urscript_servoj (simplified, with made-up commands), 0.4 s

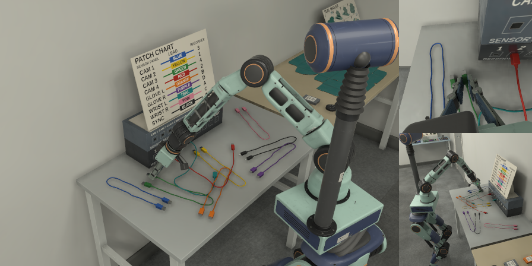R joints -24 48 18 98 -70 15 67, 559 387 39, 42 26 -87, 52 -85 0, 14. Torso joints 330. Base. Camera -663 936 1149, 70 -44 -57, -53 -85 0
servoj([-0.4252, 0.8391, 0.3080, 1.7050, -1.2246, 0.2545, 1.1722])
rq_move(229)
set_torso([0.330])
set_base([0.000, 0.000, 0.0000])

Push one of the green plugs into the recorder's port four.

servoj([-0.2265, 0.6818, 0.4031, 1.8382, -1.1179, 0.2838, 1.0543])
rq_move(255)
